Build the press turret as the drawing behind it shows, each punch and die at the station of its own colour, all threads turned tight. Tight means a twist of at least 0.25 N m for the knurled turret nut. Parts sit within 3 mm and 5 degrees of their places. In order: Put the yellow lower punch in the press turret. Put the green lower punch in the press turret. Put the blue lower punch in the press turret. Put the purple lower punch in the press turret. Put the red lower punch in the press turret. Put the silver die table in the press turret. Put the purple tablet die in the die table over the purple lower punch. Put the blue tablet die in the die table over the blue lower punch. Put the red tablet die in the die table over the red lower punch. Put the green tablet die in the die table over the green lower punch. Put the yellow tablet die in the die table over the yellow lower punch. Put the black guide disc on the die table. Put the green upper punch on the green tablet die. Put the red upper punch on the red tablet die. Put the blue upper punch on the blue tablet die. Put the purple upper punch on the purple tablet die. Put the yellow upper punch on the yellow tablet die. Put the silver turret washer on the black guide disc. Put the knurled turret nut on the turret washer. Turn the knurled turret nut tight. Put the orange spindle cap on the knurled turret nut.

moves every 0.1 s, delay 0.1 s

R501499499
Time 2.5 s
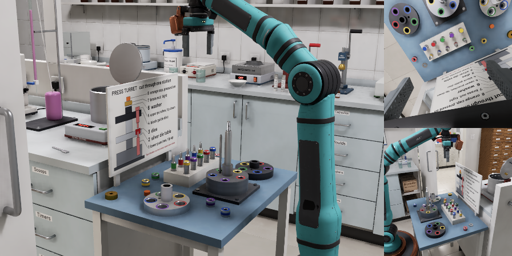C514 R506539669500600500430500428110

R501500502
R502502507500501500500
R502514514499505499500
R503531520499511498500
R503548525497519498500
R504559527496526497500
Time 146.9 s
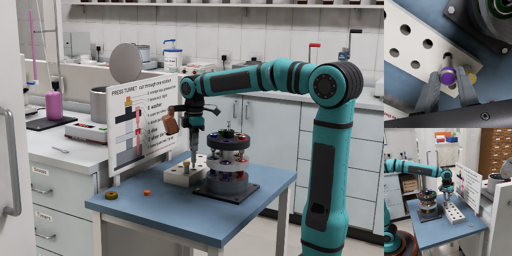C514 R503624666500600500527500404025

hold
R501498499
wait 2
R501486499
R501471499500499500500
R502451498500497500500
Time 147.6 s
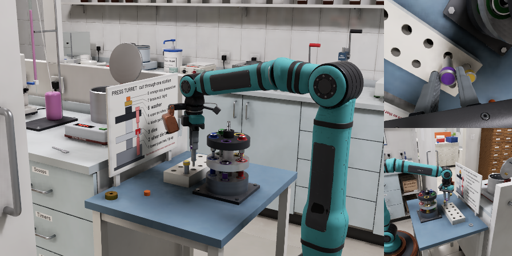C514 R503622666500600500527500404025

R503436496500495500500
R504426493500493500500
R507422490500492500500
R510422485500491500500
R515425479500491500500
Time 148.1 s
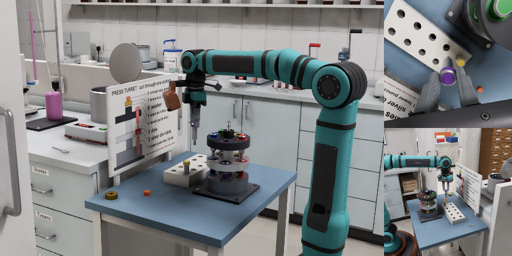C514 R505596664500600500535500406025

R521432470500491500500
R527442461500492500500
R533459451500492500500
R538475444500491500500
R542493439499491500500
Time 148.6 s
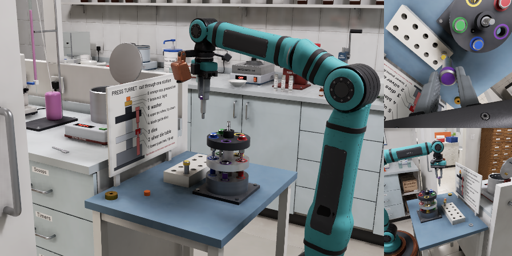C514 R514572650500600501546501411025

R542507439499491500500
R537522447499493500500
R529532458500495500500
R518534474
R509531487
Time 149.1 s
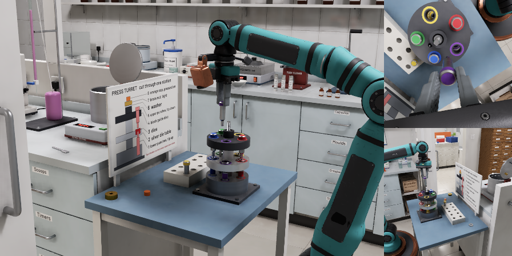C514 R528577629500600500555500416025

R504526495
R501523498
R501522499
R501524499
R501526499500500500500
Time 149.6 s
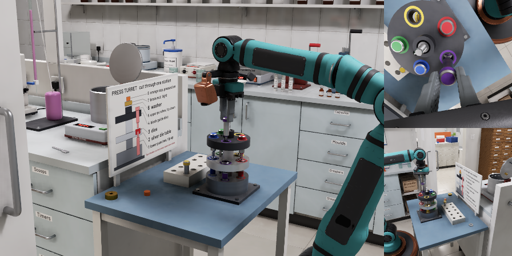C514 R530589626500600500556500417025

R501528499
R501528499
R501527499
R501522499
R501516499
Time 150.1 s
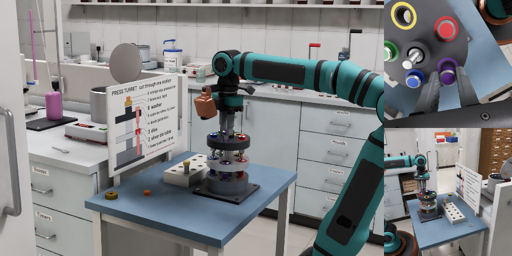C514 R530600626500600500556500417025

R501509499
hold
hold
hold
R500500499500500500510
